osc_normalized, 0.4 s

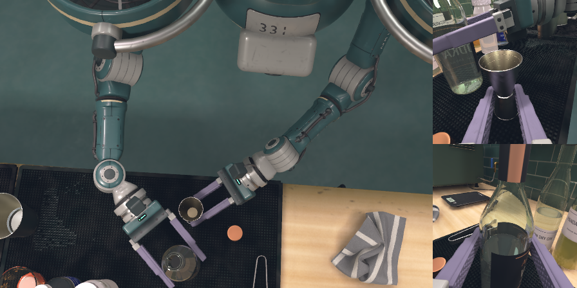R 551 -144 113, 69 69 -21, 70 -71 -1, 66. L 438 -145 44, 54 -77 -34, -82 -58 0, 29. Camera 556 -75 1015, -27 -3 -96, -8 100 -1

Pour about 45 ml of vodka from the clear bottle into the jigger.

[0.000, 0.000, 0.000, 0.000, 0.000, 0.000, -0.41, 0.000, 0.000, 0.000, 0.000, 0.000, 0.000, 0.96]
